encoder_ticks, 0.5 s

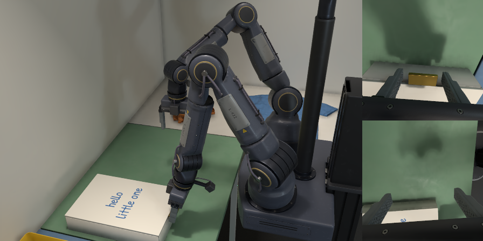R joints -13 34 23 99 -32 65 -39, 422 -38 231, 0 0 -100, -100 -1 0, 110. L joints -26 37 -36 136 -54 -2 51, 355 217 69, 21 0 -98, 0 100 0, 68. Torso joints 558. Base. Camera 13 1131 984, 28 -82 -50, -95 -30 -3
1901,2432,2304,3177,1678,2787,1604,110,1751,2471,1641,3591,1436,2029,2625,68,558,0,0,2048

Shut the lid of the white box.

1901,2432,2304,3178,1678,2787,1604,110,1827,2378,1748,3594,1436,2138,2598,86,558,0,0,2048
